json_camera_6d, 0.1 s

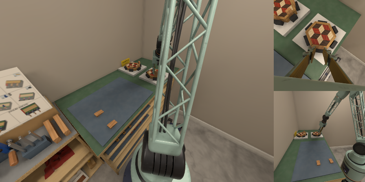R 202 -195 940, 6 43 90, 99 9 -11, 35. Base. Head -52 41. Camera 601, 0 -75 -66
{"arm": {"position": [0.202, -0.195, 0.940], "rotation": [0.130, -0.900, 0.415, 0.990, 0.094, -0.108], "gripper": 0.035}, "base": [0.000, 0.000, 0.000], "head": [-0.905, 0.716]}

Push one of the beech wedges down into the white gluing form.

{"arm": {"position": [0.202, -0.192, 0.942], "rotation": [0.130, -0.900, 0.416, 0.990, 0.093, -0.107], "gripper": 0.027}, "base": [0.000, 0.000, 0.000], "head": [-0.905, 0.717]}
